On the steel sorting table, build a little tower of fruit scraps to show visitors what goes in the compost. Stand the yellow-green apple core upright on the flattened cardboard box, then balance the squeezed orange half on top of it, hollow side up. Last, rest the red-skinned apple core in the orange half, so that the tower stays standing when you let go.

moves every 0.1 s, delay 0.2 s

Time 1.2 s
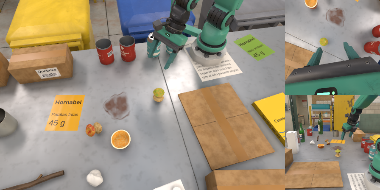C557 R517632373465589472425492566070

R514533485496495503500
R508529488497496502500
R502525490498498502500
R500517493
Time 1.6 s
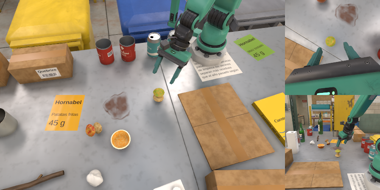C557 R522645366466587466420492560070

R500509496
R500503498
R500501499500500500500
hold
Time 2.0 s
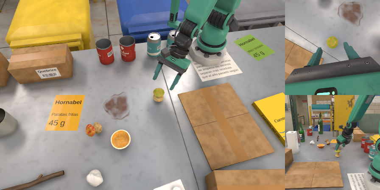C557 R522650364465587464420492559070

R500500500
R498506497
R494516492
R491524488
R489528487
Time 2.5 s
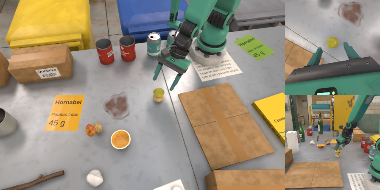C557 R522651363465587464419492559070

R490524489
R493518493
R496511496
R498505498
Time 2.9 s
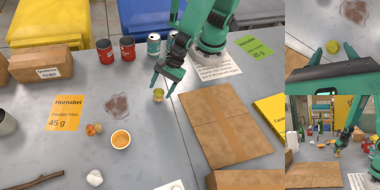C557 R518660359466587464419492559070

hold
hold
R500500500500500500473
hold
hold
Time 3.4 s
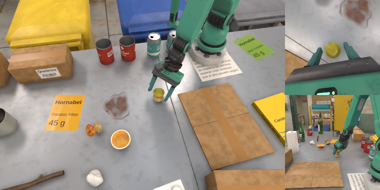C557 R517662358465587464419492559070

hold
hold
R501496500
R501489500500500500496
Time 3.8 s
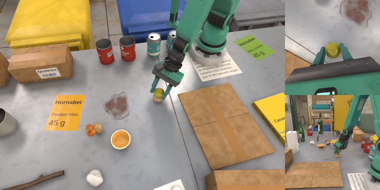C557 R517662358465587464419492559047

R502481498500499500500
R504476497500498500500
R507475495500497500500
R510478493500496500500
